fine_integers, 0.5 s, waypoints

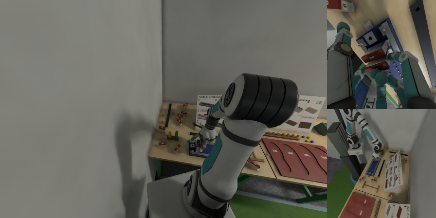R 330 -193 879, -20 10 -98, -29 -96 -4, 80, tips 0 -107 138, 33 -8 148, -9 -13 117, 13 -18 90, -35 -17 148. Base. Camera 21 167 1574, 70 -16 -69, -23 -97 0
33011,-19274,87873,-30219,4444,3236,8034,0,-10733,13815,3276,-835,14774,-905,-1253,11655,1258,-1771,9028,-3525,-1669,14801,0,0,0

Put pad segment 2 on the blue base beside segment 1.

33197,-18988,87408,-30409,4374,3296,8127,0,-10697,13863,1870,-843,14302,-1018,-1424,11300,1225,-1677,9315,-2010,-1283,14283,-12,-8,-1
